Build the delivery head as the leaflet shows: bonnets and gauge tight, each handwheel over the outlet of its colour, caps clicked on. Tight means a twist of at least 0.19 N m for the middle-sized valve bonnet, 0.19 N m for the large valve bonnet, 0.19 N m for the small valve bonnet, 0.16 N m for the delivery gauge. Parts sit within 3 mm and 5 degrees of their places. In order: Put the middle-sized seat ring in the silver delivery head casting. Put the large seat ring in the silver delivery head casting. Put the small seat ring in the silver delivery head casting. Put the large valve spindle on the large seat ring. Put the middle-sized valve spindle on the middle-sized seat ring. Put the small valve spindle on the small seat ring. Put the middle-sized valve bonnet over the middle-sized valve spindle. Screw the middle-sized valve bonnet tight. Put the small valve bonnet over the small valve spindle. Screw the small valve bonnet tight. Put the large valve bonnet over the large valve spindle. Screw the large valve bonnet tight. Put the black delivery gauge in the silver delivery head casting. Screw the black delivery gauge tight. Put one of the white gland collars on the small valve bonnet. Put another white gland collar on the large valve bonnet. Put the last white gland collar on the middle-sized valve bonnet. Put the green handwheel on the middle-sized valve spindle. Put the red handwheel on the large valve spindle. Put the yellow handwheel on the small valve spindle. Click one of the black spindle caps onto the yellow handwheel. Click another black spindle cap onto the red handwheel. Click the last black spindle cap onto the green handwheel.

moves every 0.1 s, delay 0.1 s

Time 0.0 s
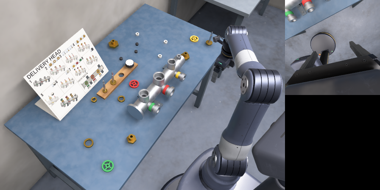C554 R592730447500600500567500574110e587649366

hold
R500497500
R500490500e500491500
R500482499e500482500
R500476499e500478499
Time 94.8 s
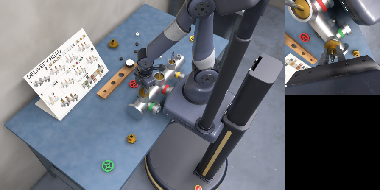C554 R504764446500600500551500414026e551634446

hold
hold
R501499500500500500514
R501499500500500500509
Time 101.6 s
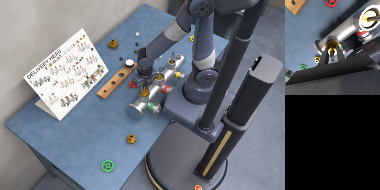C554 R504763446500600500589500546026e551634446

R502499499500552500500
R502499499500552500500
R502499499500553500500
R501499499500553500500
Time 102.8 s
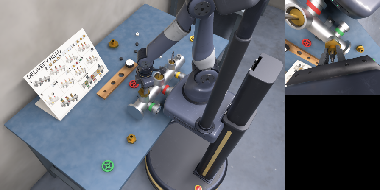C554 R505764446500600500537500407026e551634446

hold
hold
hold
R501500500500500500500
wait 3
R501500500500500500514
R501500500500500500509
hold
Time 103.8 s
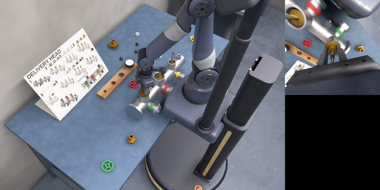C554 R505764446500600500537500407035e551634446

R500499501500495500500
R500499500500487500500
R500499500500473500500
R501499500500459500500
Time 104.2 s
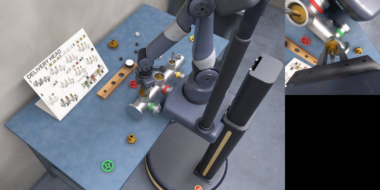C554 R505764446500600500549500413035e551634446

R501499501500450500500
R501499501500447500500
R500500500500448500500
R501500500500448500500
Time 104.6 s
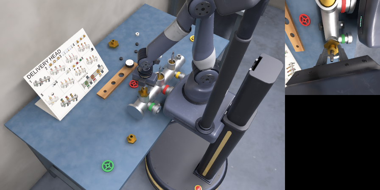C554 R505763446500600500595500470035e551634446

R501500501500448500500
R501499501499447499500
R500500500499448499500
R500500500500447500500
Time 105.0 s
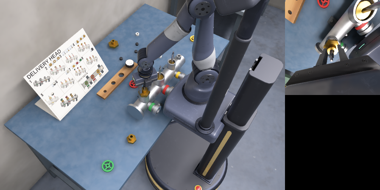C554 R505763446500600500589500546035e551634446

R501500501500447500500
R501499501500448500500
R500499501500448500500
R500500500500448500500
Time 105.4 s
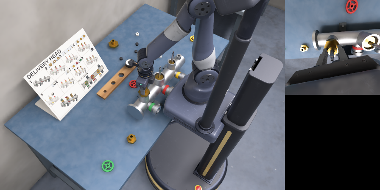C554 R505763446500600500519500598035e551634446

R501500500500448500500
R501500501500448500500
R501499501500448500500
R501500500500448499500
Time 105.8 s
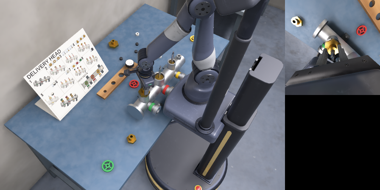C554 R505763446500600500452500588035e551634446

R501500500500448499500
R500500501499448500500
R500499501499447500500
R501499501500447500500
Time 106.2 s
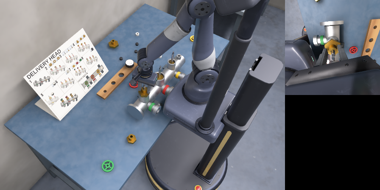C554 R505763446500600500404500527035e551634446

R501500500500448500500
R501500500500448500500
R500500500500447500500
R500499501500448500500
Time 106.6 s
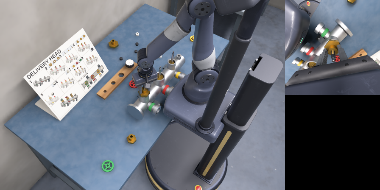C554 R505763446500600500413500451035e551634446

R500499501499454500500
R501500501499464500500
R501500500500479500500
R501500500500491500500
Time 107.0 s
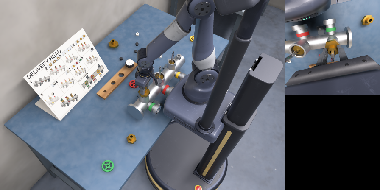C554 R505763446500600500457500410035e551634446

hold
R500500501500500500465
hold
hold
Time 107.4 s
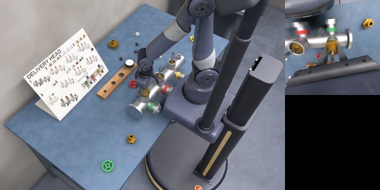C554 R504763446500600500461500408028e551634446

R501499500
hold
R501499500500505501500
R501499500500513501500
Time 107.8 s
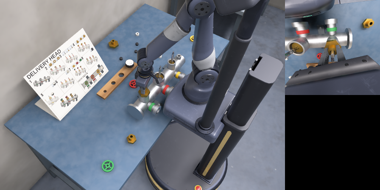C554 R505763446500600500460500408026e551634446

R501499500500526500500
R501499500500541500500
R501499500500550500500
R501499500500552500500
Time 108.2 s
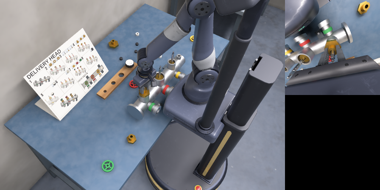C554 R504764446500600500423500436026e551634446

R501499500501553500500
R501499500501552500500
R501499501501553500500
R502499501500552500500
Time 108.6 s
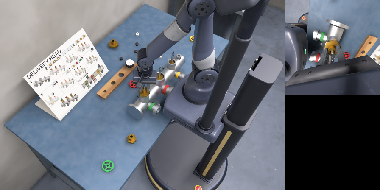C554 R504764446500600500401500511026e551634446

R502499501500552500500
R502499500500553500500
R502499500501553500500
R502499500501553500500
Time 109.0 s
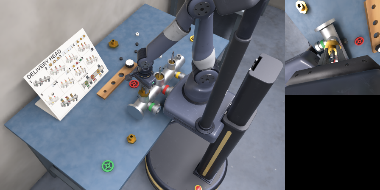C554 R504764446500600500446500584026e551634446

R502499500500553500500
R502499500500552500500
R502499500500553500500
R502499500500552500500
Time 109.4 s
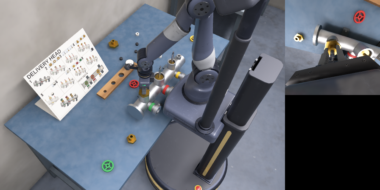C554 R504764446500600500513500599026e550634446

R502499500500552500500
R502499500500553500500
R502499499500553500500
R502499499500553500500
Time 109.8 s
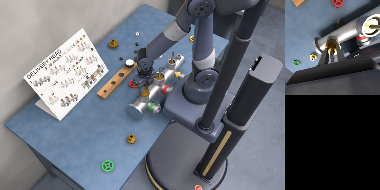C554 R504764446500600500580500561026e550634446

R502499499500552500500
R502499499500552500500
R502499499500553500500
R502499499500553500500
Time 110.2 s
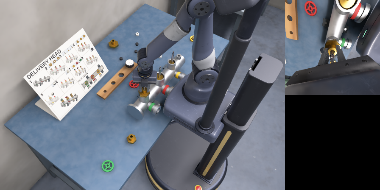C554 R504764446500600500599500486026e550634446

R501499499500552500500
R501499499500552500500
R501499499500547500500
R501499499500535500500
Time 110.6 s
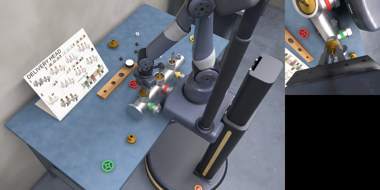C554 R504764446500600500560500420026e550634446

R501499499500521500500
R501499500500509499500
hold
hold
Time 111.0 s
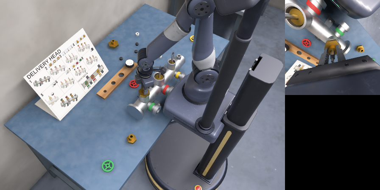C554 R504764446500600500537500407026e550634446

R501499500500500500514
R501499500500500500509
hold
hold
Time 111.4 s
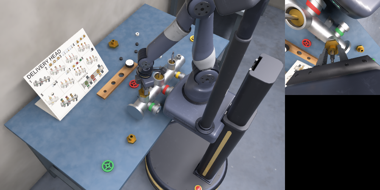C554 R505764446500600500537500407035e551634446

R500500500500498500500
R501500500500491500500
R501499500500481500500
R501499501500466500500
